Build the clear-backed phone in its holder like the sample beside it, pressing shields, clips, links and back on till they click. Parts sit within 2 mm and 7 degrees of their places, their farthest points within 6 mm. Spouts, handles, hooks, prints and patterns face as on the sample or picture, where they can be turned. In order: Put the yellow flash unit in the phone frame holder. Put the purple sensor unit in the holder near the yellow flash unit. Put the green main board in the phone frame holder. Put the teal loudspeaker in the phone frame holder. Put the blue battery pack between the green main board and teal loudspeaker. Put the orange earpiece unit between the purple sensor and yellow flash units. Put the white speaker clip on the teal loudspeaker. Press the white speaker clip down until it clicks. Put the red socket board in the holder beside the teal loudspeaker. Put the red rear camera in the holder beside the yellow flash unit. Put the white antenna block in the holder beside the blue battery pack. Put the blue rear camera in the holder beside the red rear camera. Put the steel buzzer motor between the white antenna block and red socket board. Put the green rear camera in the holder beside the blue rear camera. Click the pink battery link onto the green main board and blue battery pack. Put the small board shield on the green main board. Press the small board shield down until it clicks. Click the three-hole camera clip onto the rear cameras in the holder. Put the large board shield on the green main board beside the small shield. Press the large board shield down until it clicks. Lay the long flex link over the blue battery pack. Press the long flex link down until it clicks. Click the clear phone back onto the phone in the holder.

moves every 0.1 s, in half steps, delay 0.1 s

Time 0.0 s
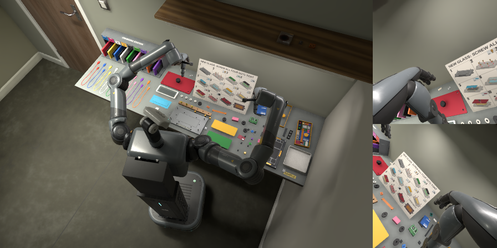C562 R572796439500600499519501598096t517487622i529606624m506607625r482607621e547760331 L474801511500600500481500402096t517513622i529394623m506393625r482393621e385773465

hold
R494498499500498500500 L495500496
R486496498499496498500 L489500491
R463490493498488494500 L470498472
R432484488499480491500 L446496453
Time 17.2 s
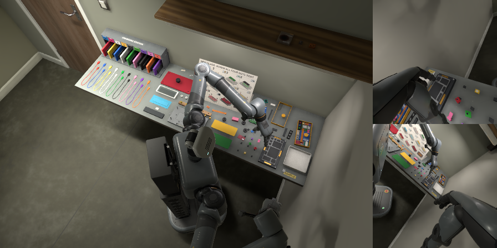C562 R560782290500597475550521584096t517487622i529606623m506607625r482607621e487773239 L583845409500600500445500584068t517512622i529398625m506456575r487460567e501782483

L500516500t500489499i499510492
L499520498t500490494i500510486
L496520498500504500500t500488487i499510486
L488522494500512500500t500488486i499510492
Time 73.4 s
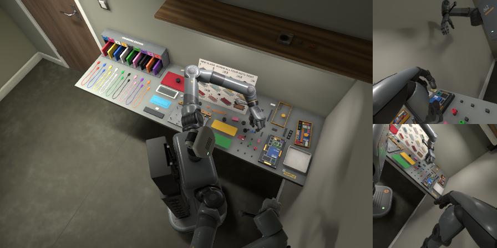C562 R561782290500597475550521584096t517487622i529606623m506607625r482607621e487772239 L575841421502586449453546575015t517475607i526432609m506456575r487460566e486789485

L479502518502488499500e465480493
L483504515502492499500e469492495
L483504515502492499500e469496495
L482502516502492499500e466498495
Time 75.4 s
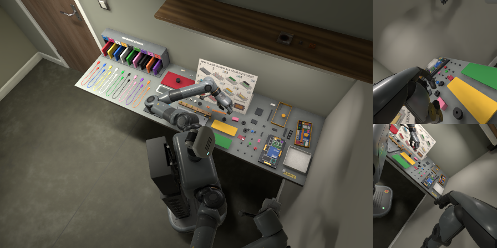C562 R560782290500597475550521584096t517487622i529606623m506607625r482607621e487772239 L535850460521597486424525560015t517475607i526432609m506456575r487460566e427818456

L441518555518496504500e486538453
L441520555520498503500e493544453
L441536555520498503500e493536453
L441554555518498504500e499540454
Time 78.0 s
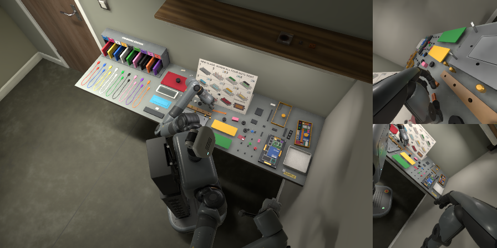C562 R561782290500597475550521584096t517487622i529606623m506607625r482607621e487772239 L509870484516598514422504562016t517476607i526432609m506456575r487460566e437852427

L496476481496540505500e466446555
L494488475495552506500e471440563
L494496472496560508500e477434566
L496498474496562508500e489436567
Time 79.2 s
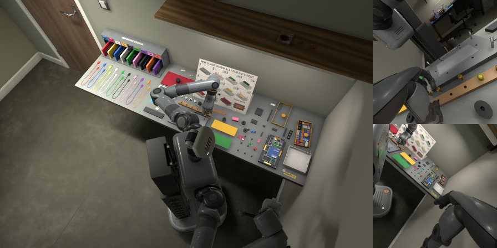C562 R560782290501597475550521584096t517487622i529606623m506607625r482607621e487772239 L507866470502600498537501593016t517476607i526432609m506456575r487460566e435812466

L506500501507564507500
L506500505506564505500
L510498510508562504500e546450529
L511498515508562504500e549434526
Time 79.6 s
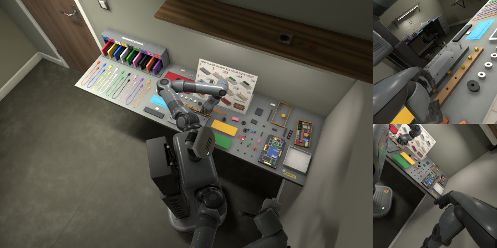C562 R560782290501597475550521584096t517487622i529606623m506607625r482607621e487772239 L508866471497600504576500565016t517476607i526432609m506456575r487460566e445802475

L512500516510564503500e546448519
L512500521510564503500
L512500523510562500500
L513498528509562499500
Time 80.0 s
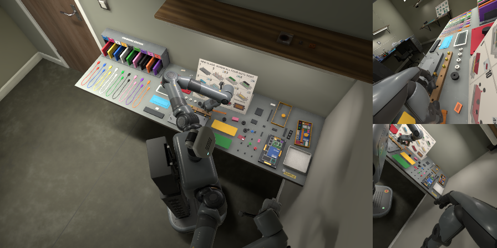C562 R561782290500597475550521584096t517487622i529606623m506607625r482607621e487772239 L511866476498599512597499524016t517476607i526432609m506456575r487460566e454791479

L511500529509564499500
L511500529509560499500
L512504526508554497500
L510518520505538496500
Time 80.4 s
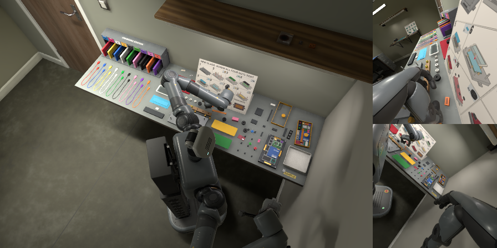C562 R560782290500597475550521584096t517487622i529606623m506607625r482607621e487772239 L514866482506598517598498478016t517476607i526432609m506456575r487460566e454789479

L504528512503524498500
L502526506
L500520503502502499500
L500510500502500499500
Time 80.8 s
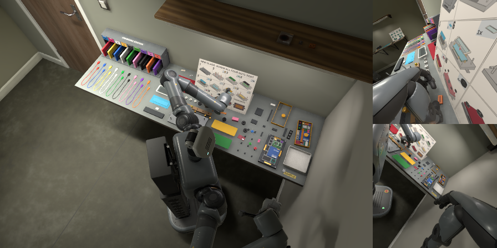C562 R561782290500597475550521584096t517487622i529606623m506607625r482607621e487772239 L515871485510598517593497463016t517476607i526432609m506456575r487460566e454787479

hold
L500500500
hold
hold
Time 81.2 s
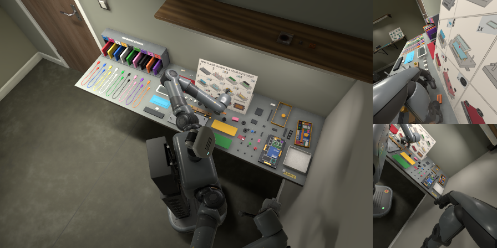C562 R560782290500597475550521584096t517487622i529606623m506607625r482607621e487772239 L515872485510598518593497463016t517476607i526432609m506456575r487460566e454787479

L500506500
L499512498
L499514498
L500514500
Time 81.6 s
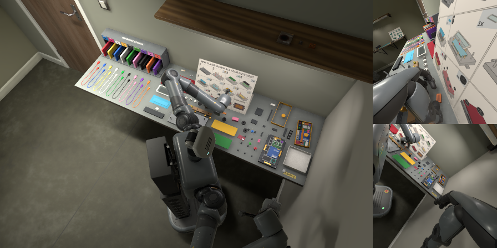C562 R560782290500597475550521584096t517487622i529606623m506607625r482607621e487772239 L514873485510598518593497463016t517476607i526432609m506456575r487460566e455787479

L501512502
L500510500
L500506500
hold
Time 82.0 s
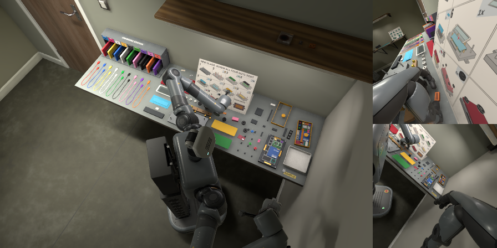C562 R561782290500597475550521584096t517487622i529606623m506607625r482607621e487772239 L514876485510598518593497463016t517476607i526432609m506456575r487460566e457786480

L500502500
hold
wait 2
Lt500495500i499505500
hold
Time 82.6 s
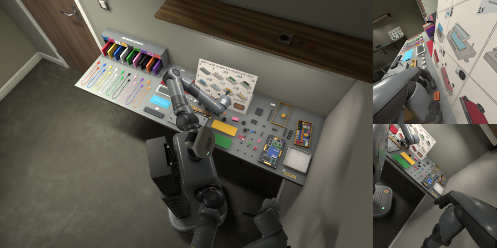C562 R561782290500597475550521584096t517487622i529606623m506607625r482607621e487772239 L515876485510598518593497463016t517476607i526432609m506456575r487460566e458785480

Li499505500
Li499505500
Lt500499500i499505500
Lt500498500i499505500
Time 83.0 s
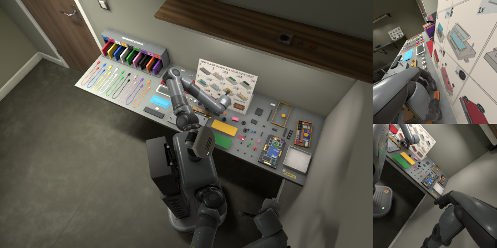C562 R560782290500597475550521584096t517487622i529606623m506607625r482607621e487772239 L515876485510598518593497463008t517471608i525438609m506456575r487460566e458785480

Lt500501500i500501500
Lt501498498i500502498m500500499r500500499
Lt501497498i500503498m500500497r500500497
Lt501495498i500504498
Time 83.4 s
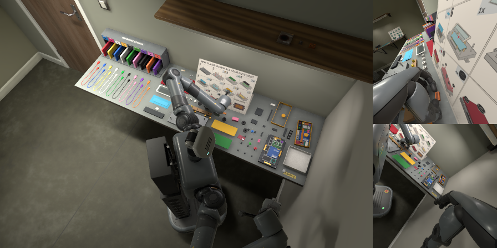C562 R560782290500597475550521584096t517487622i529606623m506607625r482607621e487772239 L514876485510598518593497463007t517472608i525440609m506456575r487460566e458785480

Lt500497499m500500497r500500497
Lm500500497r500500497
Lm500500497r500500497
Lm500500497r500500497
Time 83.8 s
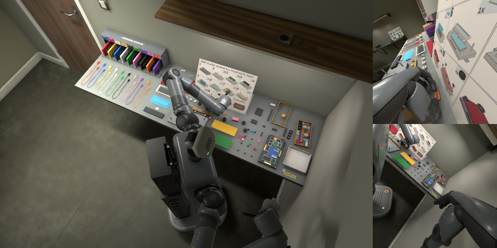C562 R560782290500597475550521584096t517487622i529606623m506607625r482607621e487772239 L515876485510598518593497463007t518471607i525440609m506456571r487460562e458785480

L500500500
L502492499498500501500t500497499m500500497r500499498
L502476496
L503452488494500505500
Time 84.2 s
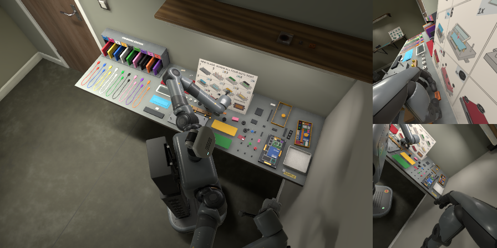C562 R561782290500597475550521584096t517487622i529606623m506607625r482607621e487772239 L515875485510598518593497463006t517471607i525440609m506456567r487459559e457786480

L508426477486498508500
L510426470481498509500e493496497
L511450467480498510500e526450501
L513472463478496511500e538442505
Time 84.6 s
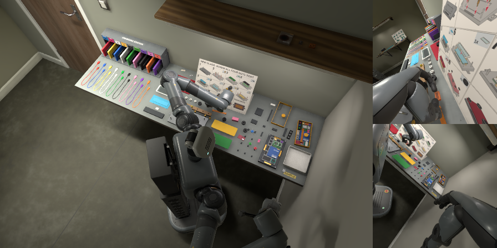C562 R560782290500597475550521584096t517487622i529606623m506607625r482607621e487773239 L516862480506599509593497464006t517471608i525440609m506456566r487459559e453788479

L509482471483494510500e525496507
L508490480486496508500e500554510
L509498479486500505500e500562510
L509500479486500505500e510528507
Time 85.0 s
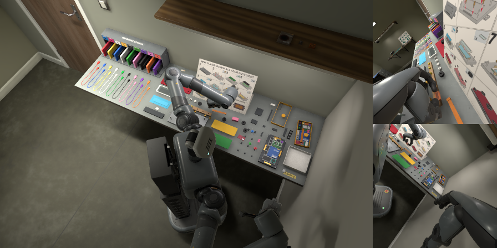C562 R561783290500597475550521584096t517487622i529606623m506607625r482607621e487772239 L518858473499600496595499467006t517471608i525440609m506456566r487459559e458786480

L509496479485498506500e516502505
L512492469481498509500e525494507
L515490459475496510500e533490508
L517490458473494510500e533492508
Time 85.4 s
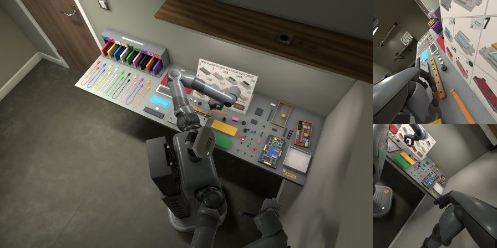C562 R561782290500597475550521584096t517487622i529606623m506607625r482607621e487773239 L520857467495599484595500468006t517471608i525440609m506456566r487459559e462789482

L516492461473494510500e535494507
L516492461474494509500e534490505
L518492460476492508500e531494505
L519492459476490508500e529508506
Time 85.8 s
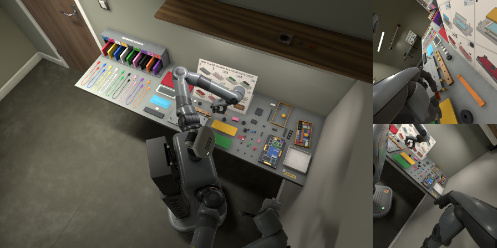C562 R560782290500597475550521584096t517487622i529606623m506607625r482607621e487772239 L523855458489593465596501472006t517471608i525440609m506456566r487459559e469787483

L518494460476490508500e525524507
L519494461477490506500e519524506
L519494461479490505500e518524504
L522494462479488505500e520528503
